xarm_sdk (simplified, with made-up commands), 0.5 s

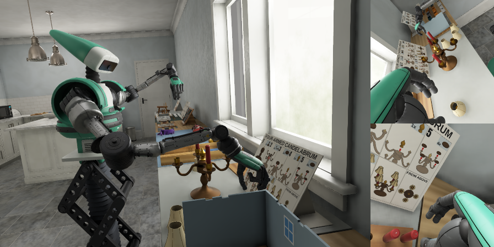R 624 -363 177, -1 0 -100, 98 -20 -1, 33, tips 15 23 124, 24 71 126, 6 71 125, -10 40 66, -22 39 60. L 381 422 465, 0 0 -100, -28 96 0, 41, tips 15 -19 124, 24 -75 126, 6 -75 125, -10 -40 66, -21 -39 60. Base. Camera 396 -1133 538, 2 99 -16, 100 -3 -8
right.set_servo_cartesian([624.3, -363.2, 177.1, -179.6, -0.2, 78.5])
right.set_gripper_position(293)
right.move_thumb(14.5, 22.7, 124.2)
right.move_index(24.1, 70.6, 125.8)
right.move_middle(6.0, 71.0, 124.8)
right.move_ring(-10.3, 40.5, 65.7)
right.move_little(-21.8, 38.8, 59.7)
left.set_servo_cartesian([380.7, 421.6, 465.0, -180.0, -0.3, -163.6])
left.set_gripper_position(367)
left.move_thumb(14.9, -18.8, 124.2)
left.move_index(23.8, -75.2, 125.6)
left.move_middle(6.2, -75.3, 125.3)
left.move_ring(-9.6, -39.9, 65.8)
left.move_little(-20.9, -38.7, 59.8)
base.move(0.0, 0.0, 0.0)

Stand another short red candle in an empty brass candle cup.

right.set_servo_cartesian([627.3, -367.3, 135.5, -179.7, 0.4, 74.8])
right.set_gripper_position(291)
right.move_thumb(14.7, 23.4, 124.2)
right.move_index(24.1, 70.6, 125.7)
right.move_middle(6.0, 71.1, 124.8)
right.move_ring(-10.3, 40.5, 65.5)
right.move_little(-21.5, 38.7, 59.7)
left.set_servo_cartesian([380.7, 421.5, 465.3, -180.0, -0.3, -163.6])
left.set_gripper_position(369)
left.move_thumb(15.0, -18.6, 124.3)
left.move_middle(6.2, -75.4, 125.3)
left.move_ring(-9.8, -40.2, 64.9)
left.move_little(-20.7, -38.6, 59.8)
